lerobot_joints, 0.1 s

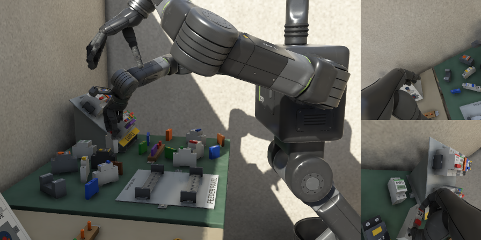R joints 95 35 -103 86 59 -94 114, 571 -262 111, 0 0 -100, 48 -88 0, 24, tips 15 19 124, 15 74 125, 6 43 69, -9 40 61, -21 39 55. L joints 109 29 -70 97 73 -102 63, 496 91 388, 0 0 -100, -100 0 0, 96, tips 15 12 123, 21 -106 124, 4 -106 125, -13 -107 122, -28 -104 102. Torso joints 297. Base. Camera 376 996 458, -5 -97 -23, -100 4 1
{"right_j1.pos": 95.1, "right_j2.pos": 34.5, "right_j3.pos": -103.3, "right_j4.pos": 85.6, "right_j5.pos": 59.4, "right_j6.pos": -93.7, "right_j7.pos": 114.1, "right_grip.pos": 25, "right_thumb_x.pos": 15.2, "right_thumb_y.pos": 19.4, "right_thumb_z.pos": 124.2, "right_index_x.pos": 15.3, "right_index_y.pos": 74.1, "right_index_z.pos": 125.4, "right_middle_x.pos": 6.1, "right_middle_y.pos": 43.5, "right_middle_z.pos": 68.5, "right_ring_x.pos": -9.4, "right_ring_y.pos": 39.9, "right_ring_z.pos": 61.0, "right_little_x.pos": -20.7, "right_little_y.pos": 39.4, "right_little_z.pos": 54.7, "left_j1.pos": 108.9, "left_j2.pos": 28.6, "left_j3.pos": -69.7, "left_j4.pos": 96.9, "left_j5.pos": 73.3, "left_j6.pos": -101.9, "left_j7.pos": 63.4, "left_grip.pos": 100, "left_thumb_x.pos": 15.1, "left_thumb_y.pos": 12.0, "left_thumb_z.pos": 123.1, "left_index_x.pos": 21.1, "left_index_y.pos": -105.7, "left_index_z.pos": 124.2, "left_middle_x.pos": 4.0, "left_middle_y.pos": -106.2, "left_middle_z.pos": 125.3, "left_ring_x.pos": -12.5, "left_ring_y.pos": -106.9, "left_ring_z.pos": 121.5, "left_little_x.pos": -28.1, "left_little_y.pos": -104.4, "left_little_z.pos": 102.2, "t1.pos": 297.1, "forward.pos": 0.0, "left.pos": 0.0, "turn_left.pos": 0.0}

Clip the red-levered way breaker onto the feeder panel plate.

{"right_j1.pos": 98.5, "right_j2.pos": 34.5, "right_j3.pos": -103.2, "right_j4.pos": 93.8, "right_j5.pos": 61.5, "right_j6.pos": -96.7, "right_j7.pos": 115.9, "right_grip.pos": 10, "right_thumb_x.pos": 16.1, "right_thumb_y.pos": 34.2, "right_thumb_z.pos": 121.4, "right_index_x.pos": 17.2, "right_index_y.pos": 59.5, "right_index_z.pos": 122.3, "right_middle_x.pos": 6.1, "right_middle_y.pos": 43.5, "right_middle_z.pos": 66.5, "right_ring_x.pos": -9.5, "right_ring_y.pos": 40.1, "right_ring_z.pos": 58.7, "right_little_x.pos": -20.6, "right_little_y.pos": 39.4, "right_little_z.pos": 53.2, "left_j1.pos": 108.9, "left_j2.pos": 28.6, "left_j3.pos": -69.7, "left_j4.pos": 96.9, "left_j5.pos": 73.3, "left_j6.pos": -101.9, "left_j7.pos": 63.4, "left_grip.pos": 100, "left_thumb_x.pos": 15.1, "left_thumb_y.pos": 12.0, "left_thumb_z.pos": 123.1, "left_index_x.pos": 21.1, "left_index_y.pos": -105.7, "left_index_z.pos": 124.2, "left_middle_x.pos": 4.0, "left_middle_y.pos": -106.2, "left_middle_z.pos": 125.3, "left_ring_x.pos": -12.5, "left_ring_y.pos": -106.9, "left_ring_z.pos": 121.5, "left_little_x.pos": -28.1, "left_little_y.pos": -104.4, "left_little_z.pos": 102.2, "t1.pos": 296.7, "forward.pos": 0.1, "left.pos": 0.0, "turn_left.pos": 0.0}
